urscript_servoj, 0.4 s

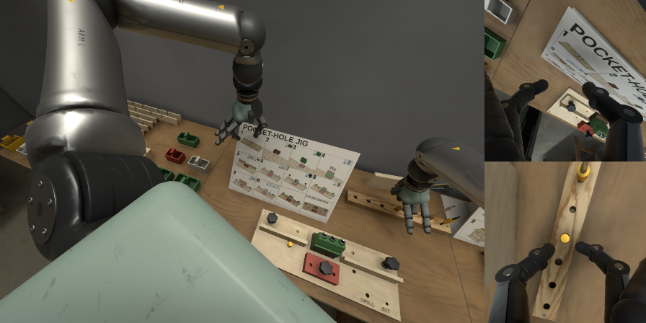R joints 87 4 -126 44 -64 2 -83, 723 -199 88, 23 -28 -93, -78 -63 0, 26, tips 0 -23 145, 23 102 129, 0 21 147, -23 102 129. L joints 133 58 -134 117 -74 15 -73, 464 344 275, 1 0 -100, 80 -60 1, 44, tips 0 32 145, 23 -100 132, 0 -30 146, -23 -103 129. Torso joints 851. Base. Head 42 53. Camera 112 51 730, 45 40 -80, 67 -75 0
servoj([1.5211, 0.0687, -2.1927, 0.7599, -1.1168, 0.0324, -1.4491]) # right
rq_move(202) # right
set_thumb([0.000, -0.023, 0.145]) # right
set_index([0.023, 0.102, 0.129]) # right
set_middle([0.000, 0.021, 0.147]) # right
set_ring([-0.023, 0.102, 0.129]) # right
servoj([2.3161, 1.0053, -2.3437, 2.0481, -1.2880, 0.2650, -1.2750]) # left
rq_move(165) # left
set_thumb([0.000, 0.032, 0.145]) # left
set_index([0.023, -0.100, 0.132]) # left
set_middle([0.000, -0.030, 0.146]) # left
set_ring([-0.023, -0.103, 0.129]) # left
set_torso([0.851])
set_base([0.000, 0.000, 0.0000])
set_head([0.7281, 0.9182])

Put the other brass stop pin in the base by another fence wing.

servoj([1.5018, 0.0403, -2.2159, 0.6923, -1.1051, 0.0586, -1.4926]) # right
rq_move(203) # right
set_ring([-0.023, 0.102, 0.130]) # right
servoj([2.3162, 1.0045, -2.3430, 2.0477, -1.2882, 0.2663, -1.2749]) # left
rq_move(163) # left
set_index([0.023, -0.103, 0.128]) # left
set_ring([-0.023, -0.103, 0.128]) # left
set_base([0.000, 0.000, 0.0004])
set_head([0.7265, 0.9183])
